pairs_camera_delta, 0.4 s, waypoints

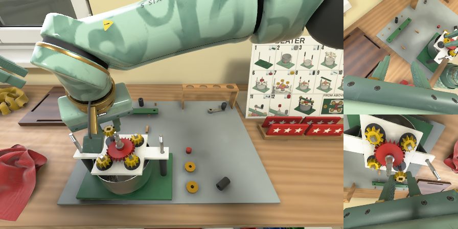R -147 33 372, -16 50 85, -89 31 -35, 27. L -366 -91 385, 53 39 75, 48 59 -65, 50. Base. Head 0 42. Camera 1279, 0 -74 -67

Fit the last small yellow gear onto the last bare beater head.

R: position x=+1 y=+9 z=+7 rotation rx=-0.2 ry=-5.6 rz=-5.4 grip=-10 | L: position x=+0 y=+0 z=+0 | base forward=+0 left=+0 turn_left=+0.0
